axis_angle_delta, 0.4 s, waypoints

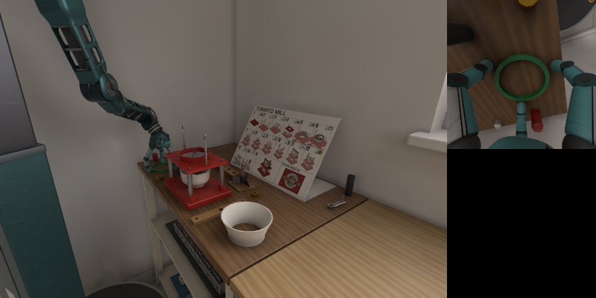R 425 25 15, 0 1 -100, -18 98 1, 112, tips 0 -64 153, 56 32 152, -55 32 152. Base. Camera -310 -681 420, 84 44 -32, 46 -89 -1

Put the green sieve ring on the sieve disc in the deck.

position: 0.0 0.0 -0.1; rotation: -0.84 -0.20 -0.51 0.2; gripper: 9.4; thumb: 0.0 0.6 0.0; index: -1.1 -0.6 0.0; middle: 1.1 -0.6 0.0
base: 0.0 0.0 0.0
